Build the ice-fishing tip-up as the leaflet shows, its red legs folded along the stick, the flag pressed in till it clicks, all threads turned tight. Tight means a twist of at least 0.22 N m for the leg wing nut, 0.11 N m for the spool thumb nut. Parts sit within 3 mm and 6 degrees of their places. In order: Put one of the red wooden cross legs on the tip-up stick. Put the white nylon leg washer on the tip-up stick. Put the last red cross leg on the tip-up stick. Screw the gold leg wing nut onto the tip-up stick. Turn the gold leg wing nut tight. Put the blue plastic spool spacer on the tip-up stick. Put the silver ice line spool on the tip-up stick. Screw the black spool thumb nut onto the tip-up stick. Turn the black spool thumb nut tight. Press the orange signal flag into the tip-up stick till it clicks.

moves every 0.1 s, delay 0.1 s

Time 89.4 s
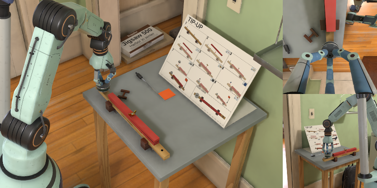C542 R462789588500600500400500492016t500485647i514508646m486508646e437673524

hold
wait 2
R500501500
R500502500500504500500
R500502500500523500500
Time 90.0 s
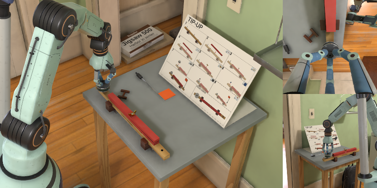C542 R462790588501600500400501493016t500485647i514509646m486508646e437673525

R500501500500543500500t500504498i497498499m503497499
R500501499500552500500i496498499
R500501499500554500500t500505498i495498499m504496499
R499501500500553501500i494498498m504495498
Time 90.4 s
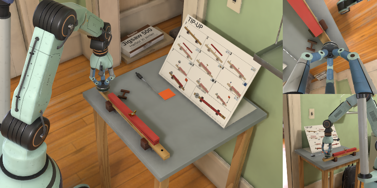C542 R462790588501600500421501562016t500486646i514508646m486509647e437673525

R499501500500554501500
R500501500500554500500i495498498
R500501500500554500500
R499501500500554500500
